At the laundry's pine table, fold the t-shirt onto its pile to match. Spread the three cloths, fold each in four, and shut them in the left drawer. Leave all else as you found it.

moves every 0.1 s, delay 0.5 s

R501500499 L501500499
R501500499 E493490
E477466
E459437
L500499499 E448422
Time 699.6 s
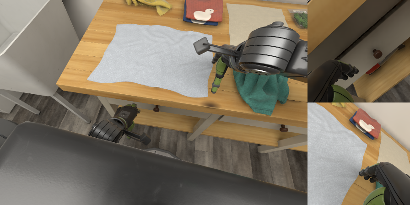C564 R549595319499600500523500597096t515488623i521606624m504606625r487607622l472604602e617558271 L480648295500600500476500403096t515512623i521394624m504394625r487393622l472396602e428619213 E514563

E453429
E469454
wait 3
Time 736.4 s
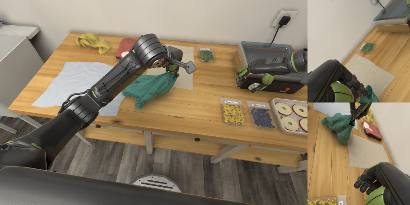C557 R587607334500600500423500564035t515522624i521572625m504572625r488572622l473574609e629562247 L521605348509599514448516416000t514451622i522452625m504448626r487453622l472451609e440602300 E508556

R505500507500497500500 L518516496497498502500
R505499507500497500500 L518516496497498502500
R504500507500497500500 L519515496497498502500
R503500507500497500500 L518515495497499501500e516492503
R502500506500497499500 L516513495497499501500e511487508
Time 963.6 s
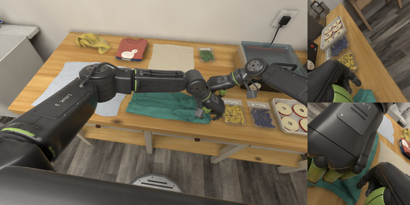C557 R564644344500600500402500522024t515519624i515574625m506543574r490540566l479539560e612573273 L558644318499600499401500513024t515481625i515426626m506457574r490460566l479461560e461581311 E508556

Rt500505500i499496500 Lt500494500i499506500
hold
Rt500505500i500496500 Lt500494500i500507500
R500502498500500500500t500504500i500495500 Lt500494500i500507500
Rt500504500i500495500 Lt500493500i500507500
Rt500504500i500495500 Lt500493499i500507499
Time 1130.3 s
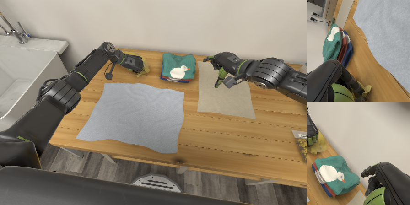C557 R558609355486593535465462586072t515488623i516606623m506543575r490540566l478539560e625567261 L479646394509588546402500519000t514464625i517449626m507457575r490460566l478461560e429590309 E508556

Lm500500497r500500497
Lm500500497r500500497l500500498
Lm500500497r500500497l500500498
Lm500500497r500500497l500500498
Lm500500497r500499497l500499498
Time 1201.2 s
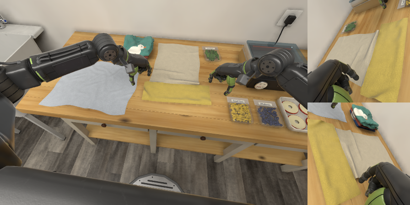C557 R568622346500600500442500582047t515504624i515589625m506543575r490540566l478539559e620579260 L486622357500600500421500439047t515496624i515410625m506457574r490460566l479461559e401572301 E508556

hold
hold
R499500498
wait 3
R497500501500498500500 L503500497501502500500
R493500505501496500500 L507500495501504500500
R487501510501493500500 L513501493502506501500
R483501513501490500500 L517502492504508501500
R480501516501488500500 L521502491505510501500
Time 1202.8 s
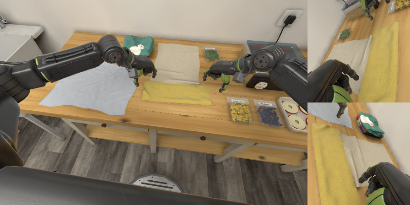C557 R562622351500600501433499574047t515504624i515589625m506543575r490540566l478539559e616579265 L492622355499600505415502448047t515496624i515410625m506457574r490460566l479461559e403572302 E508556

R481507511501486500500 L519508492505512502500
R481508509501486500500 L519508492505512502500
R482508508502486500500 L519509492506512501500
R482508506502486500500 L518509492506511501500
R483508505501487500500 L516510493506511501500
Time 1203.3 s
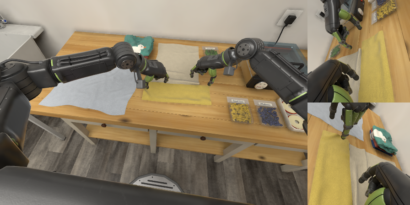C557 R551625360500600502416499555047t515504624i515589625m506543575r490540566l478539559e605581277 L504625351499599516405504468047t515496624i515410625m506457574r490460566l479461559e409573306 E508556

R483509504501487500500 L516510494506512501500
R484510503501486500500 L515511494506512501500
R484510501501487499500 L516511494505511501500
R484511500501491500500 L515513494504508501500
R484513498501495500500 L516514496502505501500
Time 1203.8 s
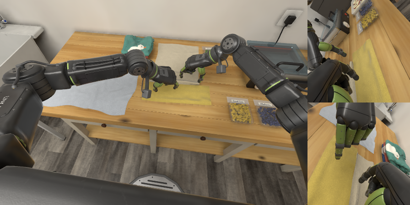C557 R541630366500600504405498531047t515504624i515589625m506543575r490540566l478539559e593582286 L514630348501597526401503490047t515496624i515410625m506457574r490460566l479461559e417576308 E508556

R486517496 L514518498
R489518495 L512520500
R493518495500500500500 L507519500
R497516495 L502516499
R499511495 L499512498
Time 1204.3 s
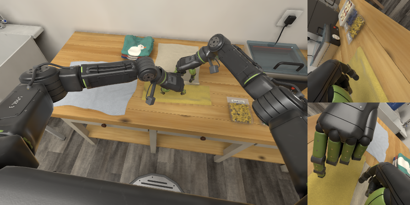C557 R533636368499600505401498511047t515504624i515589625m506543575r490540566l478539559e579581293 L523636347504594534400502509047t515496624i515410625m506457574r490460566l479461559e424579309 E508556

R500506495 L499508497
R500502495 L500504497
hold
hold
Rt500502501
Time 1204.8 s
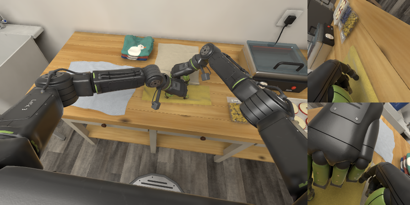C557 R529646368499600505400499509047t515504624i515589625m506543575r490540566l478539559e572585293 L527645348504594534400501510047t515496624i515410625m506457574r490460566l479461559e430584309 E508556

Rt500507500i500495500 Lt501495500i500505500
Rt500506500 L499502498
Rt500505500i500495500 Lt501495500i500505500
Rt500506500i500495500 L500502498t501495500i500505500
Ri500495500 Lt501495500i499505500
Ri500495500 L500502498t502494500i500505500
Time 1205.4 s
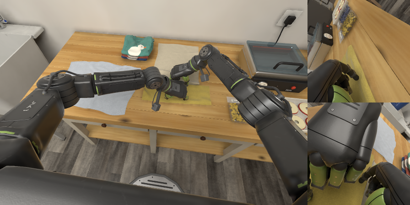C557 R529646368500600505400499509048t515503624i515589625m506543575r490540566l478539559e571585294 L527647348504594534400501510047t514496624i515411625m506457574r490460566l479461559e431585309 E508556

Rt500506500i500495500 Li500505500
Rt501506500i501495500 Lt502494500i501505500
Ri500495500 Li500505500
Rt501506500i500495500 Lt502500501i500505500
Ri500495500 Li500505500
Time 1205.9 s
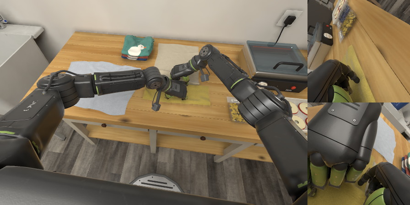C557 R529646368500600505400499509041t514507624i515582625m506543575r490540566l478539559e571585294 L527647348504594534400501510040t513493624i515419625m506457574r490460566l479461559e431585309 E508556

Rt501506501i500495500 Li500505500
Ri500495500 Li500505500
Rt501506500i500495500 Li500505500
Ri500495500 Lt502500500i500506500
Rt501506500i500494500 Li500506500
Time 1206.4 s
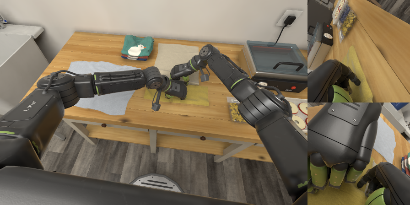C557 R529646368499600505400499509034t514510624i515576625m506543575r490540566l478539559e571585294 L527647348504594534400501510034t513490624i515425625m506457574r490460566l479461559e431585309 E508556

Rt500506500i500494500 Li501506500
Ri500494500 Li501507500
R501502495t501506500i501493500 Li501507500
Rt501506500i501493500 Li500507500
Rt501506500i501493500 Li501508499
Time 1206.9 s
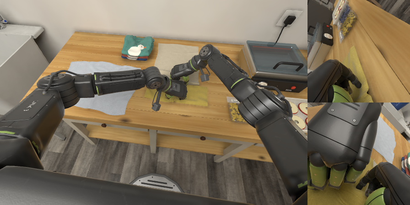C557 R529646369499600505400499509028t515514624i515570626m506543575r490540566l478539559e571585294 L527647348504594534400501510031t513490624i515431626m506457574r490460566l479461559e431585309 E508556

Rt501506500i501492499 Li501509499
Rt500506500i501492499 Li501508499
Rt500506500i501493499 Li501507499
Rt500507500i500494500 Li501507499
Rt500508500i500495499 Li501506499
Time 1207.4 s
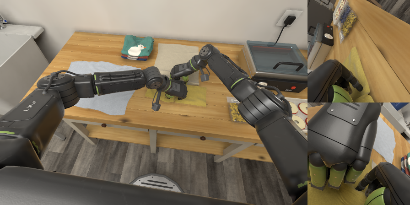C557 R529646369499600505400499509019t515518624i516561626m506543575r490540566l478539559e571585294 L527646348505594534401502510028t514490624i515439626m506457574r490460566l479461559e431585309 E508556

Rt500508500i501494499 Li501506498
Rt501509500 Lt501492499i501505498
Rt501506499i501496499 Lt502485499i502510496m500500498r500500498l500500498
Rt501512496i502490496m500500498r500500498l501500499 L499503498500500500500t503479497i503515494m500500497r500500497
Rt502517494i503484493m500500497r500500497l501500497 Lt503482498i503515494m500500497r500500497l501500497
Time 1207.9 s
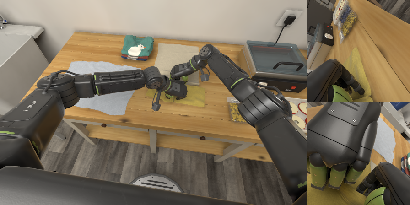C557 R529646369499600505400499509008t515524625i517552626m506543575r490540566l478539559e571585294 L527647348505594534401502510023t514490624i516448626m506457574r490460566l479461559e431585309 E508556

Rt502518494i503483492m500500497 L499502497t503486497i502510495m500500497r500500497
Rm500500497r500500497l501500498 Lt503485497i502510495m500500497r500500497l501499497
Rm500500497r500500497l501500498 Lt503484497m500500497r500500497
Rm500500497l500500498 Lt503484497m500500497r500500497l500500498
Rm500500497r500500497l500500498 Lt503483496m500500497r500499497l500500498
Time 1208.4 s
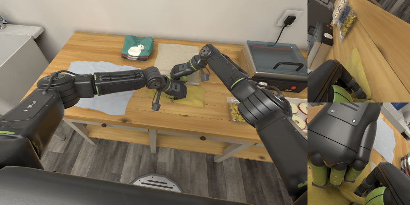C557 R529646369499600505400499509001t515530624i518547624m506543573r490540564l479540558e571585294 L527647348505594534400501510004t514477623i518460622m506457571r490460563l479461557e431585309 E508556

Rm500500497l500500498 Lt503482496m500500497l500500498
Rm500500497r500501497l500501498 Lm500500497r500499498l500499498
Rm500500497l500501498 Lm500499498
Lm500499498r499499499l500499499
Rm500501498r500501499l500501499 Lm500499499l500499499
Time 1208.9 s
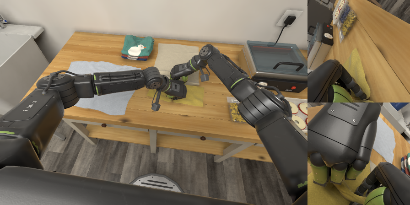C557 R528646369499600505400499509000t515530624i517547624m506543568r490540561l479540555e571585294 L527647348505594534400501510003t514476624i518459622m506457567r490460559l479460554e431585309 E508556

Lr499499499
R502499495m500501499r500501499 L500499497r500499499
R502496495r500502499 L500495497
R502490495 L500489497
R500483495500500499500 L500483497t502489498i501506497
R499478495 L500479496500500501500t502493499i501502499e503488506
R500477494e499487506 L499478496e503487506
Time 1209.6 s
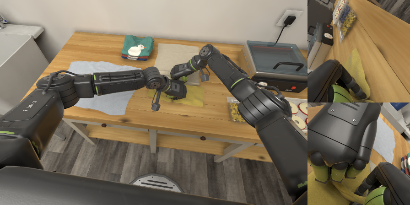C557 R528646369499600505400498509001t515530624i517547624m506544563r490541557l478541551e571585294 L527647348505594534400501510003t513475624i518459622m506455563r490458556l478459551e431585309 E508556

R500478494 L499478495e502488505
R500477494 L500478495i500504498l500500501
R499478492500501499500 L499479493m500500501r500500501
R499478491 L499478491500501500500
R498478489 L498479488
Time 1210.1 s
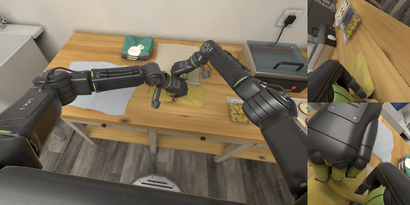C557 R528640368500600505400500509000t515530624i517547624m506545563r490543556l478541551e574584293 L527640347504594534400501510003t514474624i519457623m506455563r490457556l478458551e429582310 E508556

R499478487 L498479487
R499480486500501500500 L498480486
R498481485 L497481485500501501500
R497483484 L497483485
R497485484 L497486484500501500500
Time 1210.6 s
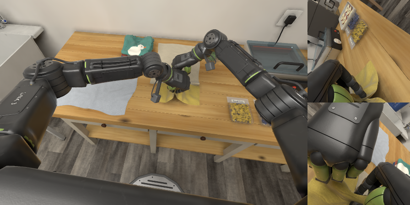C557 R528629365501600505401500510000t515530624i517547624m506545563r490543556l478541551e581580293 L526629345504594534401500510003t514474624i518457623m506455564r490457557l478458552e427576312 E508556

R497488483500501500500 L497487483
R497488482e505496499 L496488482500501500500
R497489481500501500500e506496498 L496489481
R496489480500501500500 L495490479
R495491478 L495490477500501500500
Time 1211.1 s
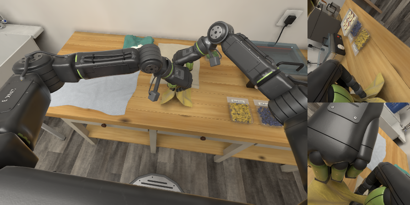C557 R527618359501600505401500511000t515530624i517547624m506545563r490543556l478541551e588578290 L525618338504594534401500511003t514474624i518456623m506455564r490457557l478458552e424571312 E508556

R495491478500501500500 L495492477
R496493479 L495494479500501501500
R496495482 L496495482
R497497486 L497497486500501500500
R498498491500501500500 L498498490
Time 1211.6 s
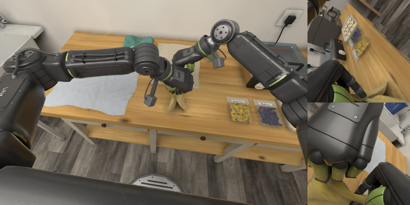C557 R525611349501600506401500513000t515530624i517547624m506545563r490543556l478541551e595577286 L523611328505594534401500513003t514474624i518456623m506455564r490457557l478458552e420569312 E508556

R499499495
L499500497
Le500496501
hold
hold
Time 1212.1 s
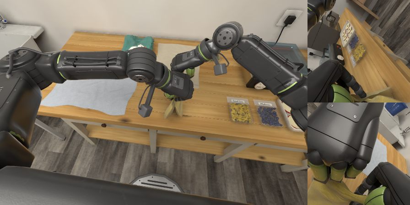C557 R524609341501600506401500514000t515530624i517547624m506545563r490543556l478541551e599577284 L521608320505594534401500514003t514474624i518456623m506455564r490457557l478458552e419568311 E508556

hold
hold
hold
L500501498
hold
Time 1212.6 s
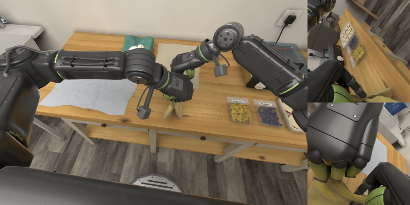C557 R523608340501600505401500514000t515530624i517547624m506545563r490543556l478541551e599577284 L520608319505594534401500514003t514474624i518456623m506455564r490457557l478458552e419567311 E508556

hold
hold
hold
hold
hold
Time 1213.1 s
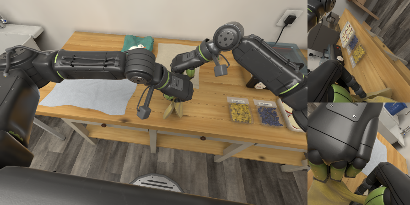C557 R523608340501600505401500514000t515530624i517547624m506545563r490543556l478541551e599577284 L520608319505594534401500514003t514474624i518456623m506455564r490457557l478458552e419567311 E508556

hold
L500500498
hold
hold
L500500498
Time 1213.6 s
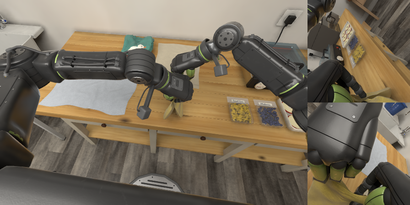C557 R523608340501600505401500514000t515530624i517547624m506545563r490543556l478541551e599577284 L520608319505594534401500514003t514474624i518456623m506455564r490457557l478458552e419567311 E508556

hold
L500500498500500499500
R499500498499500498500 L499500498500500498500
R499500498499500496500 L499500498499500496500
R498500499499500493500 L498501498499500493500
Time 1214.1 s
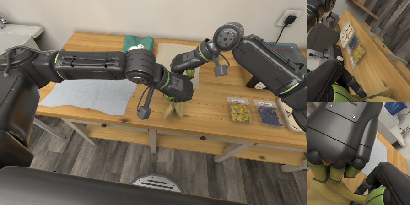C557 R523608340501600505401500514000t515530624i517547624m506545563r490543556l478541551e599577284 L520608319505594534401500514003t514474624i518456623m506455564r490457557l478458552e419567311 E508556

R498501499499500491500 L498501498499500491500
R498501498499500489500 L498501499499500490500
R498501498499500488500 L498502499499500489500
R498501498498500489500 L497503498499500489500
R498503498498500489500 L497503498498500489500
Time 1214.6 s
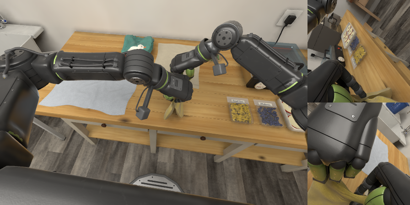C557 R523608340504600505401503514000t515530624i517547624m506545563r490543556l478541551e598576285 L521608319508594533401503514003t514474624i518456623m506455564r490457557l478458552e417568311 E508556

R497504499499500490500 L498504498498500490500
R494506499499500491500 L495507498499500491500
R489510500499500493500 L489511499500500493500
R484514500499500494500 L485514500499500494500
R481516501500500494500 L482517500499500494500
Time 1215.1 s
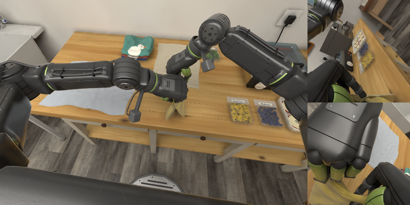C557 R523609340523597502403522514000t515530624i517547624m506545563r490543556l478541551e593572290 L520609319525592531403522514003t514473624i518456623m506455564r490457557l478458552e409574305 E508556

R481516502500500494500 L482517500499500495500
R482515501e475501508 L483516500500500497500
R484514501500500499500 L485514500500500498500
R485513501 L487513499
R485513501 L488512499
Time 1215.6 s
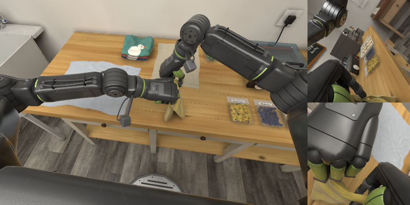C557 R519613340537593499408537513000t515530624i517546624m506545563r490543556l478541551e584570295 L516613319539587529408537514003t514473624i518456623m506455564r490457557l478458552e400579298 E508556

R485513501 L487513500
R485513501 L486512500
R485513501 L486512500
R485512501 L485513500
R485513500 L485513501
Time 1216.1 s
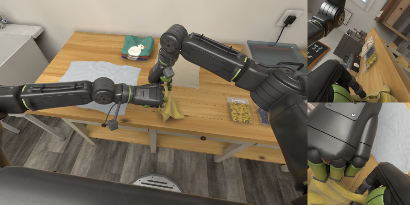C557 R510621342543590499410542513000t515530624i517546624m506545563r490543556l478541551e573571298 L507621321545585528411543513003t514473624i518456623m506455564r490457557l478458552e392577291 E508556

R485513500 L486513501500500501500
R485513501e478498502 L486513501
R486512501e478494503 L486513500
R486512501 L485514501
R486513500 L485514501
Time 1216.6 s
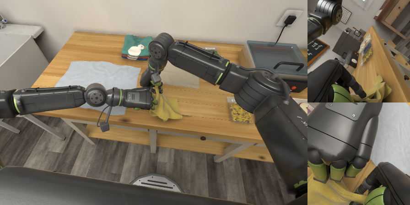C557 R502628343543590499410542513000t515530624i517546624m506545563r490543556l478541551e565574299 L499628322545585528411543513003t514473624i518456623m506455564r490457557l478458552e387577286 E508556

R486513499 L485513501
R487512499 L487512500501499501500
R488511499 L488511500
R491508499 L490509500
R494505499 L493506500
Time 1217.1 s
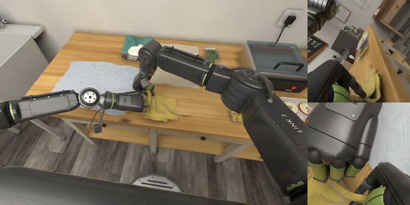C557 R493635345543590499410542513000t515530624i517546624m506545563r490543556l478541551e556574300 L490635324545585528411543513003t514473624i518456623m506455564r490457557l478458552e384582279 E508556

R497503498 L497504499
hold
hold
hold
hold
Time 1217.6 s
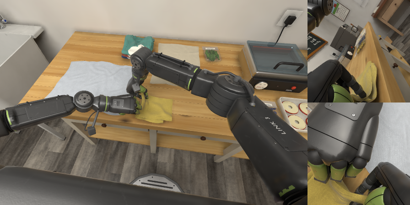C557 R486642346543590499410542513000t515530624i517546624m506545563r490543556l478541551e547577298 L483642325544585528410542513003t514473624i518456623m506455564r490457557l478458552e382584273 E508556

hold
L501499499
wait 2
L501500499
hold
Ri503485493
Rt501512497i501493497m500500502r500499502l500500501 Lt501496499i499498500m500500502r500500501l501501501
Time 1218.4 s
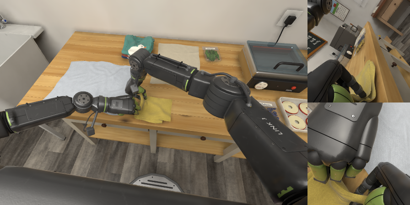C557 R485643346542591499410542513000t515530624i517546624m506545563r490543556l478541551e545577298 L482643325544585528410542513003t514473624i518456623m506455564r490457557l478458552e382585273 E508556

Rt500501499i499510501m500500506r500497503l500499503 Lt501501500i497484503m500500506r500500504l501503503
Rt500493500i498523501m500499510r500498506l500499505 Lt501505500i497475502m500500506r500503506l501502506
Rt500490501i498524501m500499508 Li498477502m500500506r500502507l500501504
Rm500499504r500500503 Li499486500m500500503l500500502
Rt500496500i499506500m500500502r500500502l500500502 Lm500500502r500500502l500500502
Rr500500502 Lm500500502r500500501
Rr500500502 Lr500500501
Rr500500503l501499502 Lm500501501l501500501
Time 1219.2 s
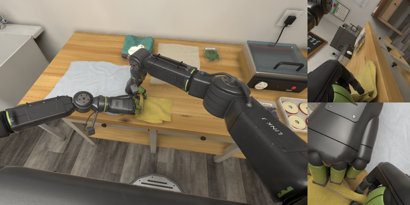C557 R485643346542591499410542513005t515530623i516556625m506544569r490540560l478541554e545577298 L482642325544585528410542513011t515474624i516442625m506455569r490459561l479461555e382585273 E508556

Lm500501501
hold
hold
hold
hold
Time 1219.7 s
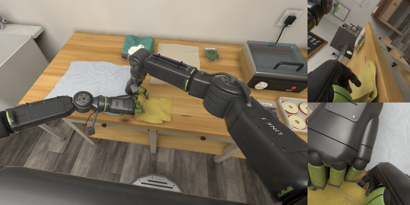C557 R485643346543591499410542513021t515521624i515572625m506544574r490540564l478540558e545577298 L482642325544585528410542513022t515478624i515428625m506456573r490460566l478461559e382585273 E508556

hold
R503499498
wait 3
R500495498 L500495498
R498490498 L499490498e501496506
R496483499 L497484498e499492505
R495479499 L496479498e498490504
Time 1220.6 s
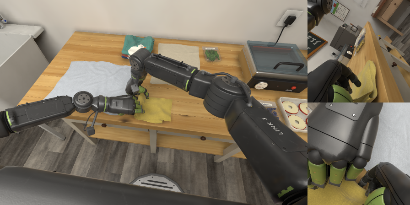C557 R485642346542591499410542513022t515521624i515572625m506544574r490540566l479539559e545577298 L482642325544585528410542513021t515478624i515428625m506457574r490460566l479461559e382585273 E508556

R497478500 L494478498e498490503
R500479500500501501500 L494480499e498491503
R503483500501503504500 L495484499498497502500
R506486500501506506500e512492503 L495488500497495503500
R510488499502507507500e519491504 L495490500497494504500
R512488499502507507500e521496502 L494491500497493504500
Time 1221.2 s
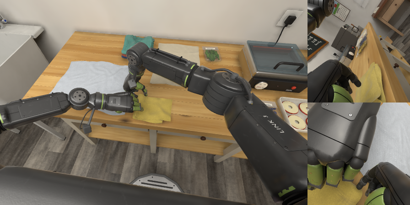C557 R483635347542591499410542513022t515521624i515572625m506544574r490540566l479539559e544573299 L481635325544585529410542513021t515478624i515428625m506457574r490460566l479461559e379579272 E508556

R516490497502507507500e524500501 L494491500497493504500
R518491496502508507500 L494492500497494504500
R522491496502508507500 L494493500497494504500
R525492496501507507500 L494494500497493504500
R529493496501507507500 L494494500497493504500
